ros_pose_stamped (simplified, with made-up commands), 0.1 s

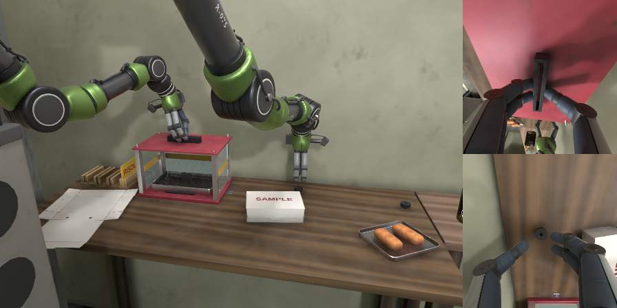R 687 -393 63, 0 0 -100, -99 -11 0, 34, tips 0 -26 145, 12 25 146, -12 25 147. L 635 -25 187, -7 -31 -95, 100 -2 -6, 11, tips 0 13 144, 12 -15 146, -12 -15 146. Base. Camera -353 -436 488, 92 24 -33, 24 -97 -2
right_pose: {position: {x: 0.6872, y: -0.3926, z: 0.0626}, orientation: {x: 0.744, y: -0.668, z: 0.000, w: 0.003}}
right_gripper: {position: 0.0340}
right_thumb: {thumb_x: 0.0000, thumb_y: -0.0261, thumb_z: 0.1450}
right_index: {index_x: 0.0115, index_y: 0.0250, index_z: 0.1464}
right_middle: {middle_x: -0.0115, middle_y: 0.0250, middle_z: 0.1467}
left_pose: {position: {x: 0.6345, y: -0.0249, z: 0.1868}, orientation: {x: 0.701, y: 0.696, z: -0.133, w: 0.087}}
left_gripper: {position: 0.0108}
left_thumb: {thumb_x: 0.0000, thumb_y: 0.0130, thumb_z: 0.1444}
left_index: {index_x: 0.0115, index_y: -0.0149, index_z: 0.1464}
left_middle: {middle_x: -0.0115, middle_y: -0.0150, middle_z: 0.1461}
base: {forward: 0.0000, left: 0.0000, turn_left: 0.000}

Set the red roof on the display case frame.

right_pose: {position: {x: 0.6863, y: -0.3926, z: 0.0561}, orientation: {x: 0.744, y: -0.668, z: 0.000, w: 0.003}}
right_gripper: {position: 0.0336}
right_thumb: {thumb_x: 0.0000, thumb_y: -0.0261, thumb_z: 0.1449}
right_index: {index_x: 0.0115, index_y: 0.0245, index_z: 0.1464}
right_middle: {middle_x: -0.0115, middle_y: 0.0251, middle_z: 0.1459}
left_pose: {position: {x: 0.6346, y: -0.0249, z: 0.1870}, orientation: {x: 0.701, y: 0.696, z: -0.133, w: 0.087}}
left_gripper: {position: 0.0000}
left_thumb: {thumb_x: 0.0000, thumb_y: -0.0080, thumb_z: 0.1344}
left_index: {index_x: 0.0115, index_y: 0.0051, index_z: 0.1374}
left_middle: {middle_x: -0.0115, middle_y: 0.0050, middle_z: 0.1371}
base: {forward: 0.0000, left: 0.0001, turn_left: 0.000}
